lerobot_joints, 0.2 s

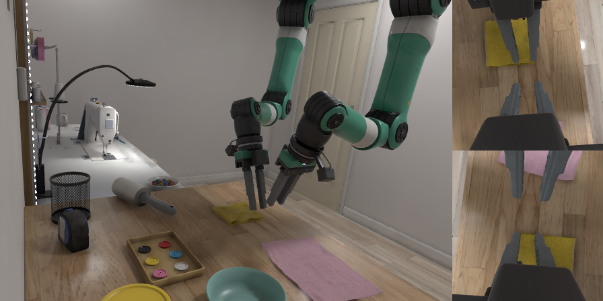R joints -31 9 88 -160 85 121, 273 59 39, 0 39 -92, 100 0 0, 20. L joints 4 1 107 -154 108 93, 271 121 77, 0 -41 -91, -100 1 0, 20. Torso joints 555. Base. Camera 759 642 352, -53 -82 -23, -85 52 9
{"right_j1.pos": -30.7, "right_j2.pos": 9.1, "right_j3.pos": 88.0, "right_j4.pos": -160.1, "right_j5.pos": 85.2, "right_j6.pos": 121.0, "right_grip.pos": 26, "left_j1.pos": 4.3, "left_j2.pos": 1.0, "left_j3.pos": 107.0, "left_j4.pos": -154.5, "left_j5.pos": 108.3, "left_j6.pos": 93.4, "left_grip.pos": 25, "t1.pos": 555.0, "forward.pos": 0.0, "left.pos": 0.0, "turn_left.pos": 0.0}

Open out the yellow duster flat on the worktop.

{"right_j1.pos": -31.8, "right_j2.pos": 9.8, "right_j3.pos": 83.6, "right_j4.pos": -160.1, "right_j5.pos": 81.2, "right_j6.pos": 120.8, "right_grip.pos": 26, "left_j1.pos": 3.7, "left_j2.pos": 1.0, "left_j3.pos": 106.5, "left_j4.pos": -155.2, "left_j5.pos": 107.6, "left_j6.pos": 93.6, "left_grip.pos": 25, "t1.pos": 555.0, "forward.pos": -0.1, "left.pos": 0.2, "turn_left.pos": 0.0}
